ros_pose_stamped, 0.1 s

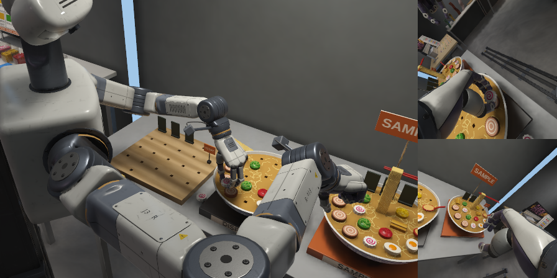R 580 -328 311, 21 2 -98, 97 9 21, 35, tips 15 22 125, 24 71 125, 7 71 125, -10 40 66, -22 39 60. L 481 -4 151, -1 1 -100, -25 97 1, 26, tips 15 -26 124, 24 -67 126, 6 -66 125, -10 -43 56, -22 -42 51. Base. Camera 44 -757 888, 36 74 -56, 91 -42 3
right_pose: {position: {x: 0.5803, y: -0.3283, z: 0.3111}, orientation: {x: 0.670, y: 0.735, z: 0.078, w: 0.073}}
right_gripper: {position: 0.0348}
right_thumb: {thumb_x: 0.0151, thumb_y: 0.0215, thumb_z: 0.1245}
right_index: {index_x: 0.0243, index_y: 0.0715, index_z: 0.1253}
right_middle: {middle_x: 0.0069, middle_y: 0.0711, middle_z: 0.1248}
right_ring: {ring_x: -0.0101, ring_y: 0.0403, ring_z: 0.0658}
right_little: {little_x: -0.0215, little_y: 0.0394, little_z: 0.0596}
left_pose: {position: {x: 0.4811, y: -0.0041, z: 0.1507}, orientation: {x: 0.126, y: -0.992, z: -0.005, w: 0.004}}
left_gripper: {position: 0.0256}
left_thumb: {thumb_x: 0.0149, thumb_y: -0.0259, thumb_z: 0.1243}
left_index: {index_x: 0.0238, index_y: -0.0670, index_z: 0.1255}
left_middle: {middle_x: 0.0058, middle_y: -0.0658, middle_z: 0.1249}
left_ring: {ring_x: -0.0100, ring_y: -0.0433, ring_z: 0.0558}
left_little: {little_x: -0.0219, little_y: -0.0419, little_z: 0.0510}
base: {forward: 0.0000, left: 0.0000, turn_left: 0.000}

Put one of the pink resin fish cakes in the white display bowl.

right_pose: {position: {x: 0.5802, y: -0.3285, z: 0.3110}, orientation: {x: 0.670, y: 0.735, z: 0.079, w: 0.072}}
right_gripper: {position: 0.0349}
right_thumb: {thumb_x: 0.0151, thumb_y: 0.0213, thumb_z: 0.1246}
right_index: {index_x: 0.0243, index_y: 0.0709, index_z: 0.1253}
right_middle: {middle_x: 0.0069, middle_y: 0.0706, middle_z: 0.1249}
right_ring: {ring_x: -0.0101, ring_y: 0.0402, ring_z: 0.0655}
right_little: {little_x: -0.0211, little_y: 0.0395, little_z: 0.0591}
left_pose: {position: {x: 0.5146, y: -0.0396, z: 0.1429}, orientation: {x: 0.116, y: -0.993, z: -0.001, w: 0.001}}
left_gripper: {position: 0.0111}
left_thumb: {thumb_x: 0.0169, thumb_y: -0.0472, thumb_z: 0.1181}
left_index: {index_x: 0.0222, index_y: -0.0555, index_z: 0.1223}
left_middle: {middle_x: 0.0057, middle_y: -0.0565, middle_z: 0.1211}
left_ring: {ring_x: -0.0102, ring_y: -0.0428, ring_z: 0.0557}
left_little: {little_x: -0.0213, little_y: -0.0416, little_z: 0.0510}
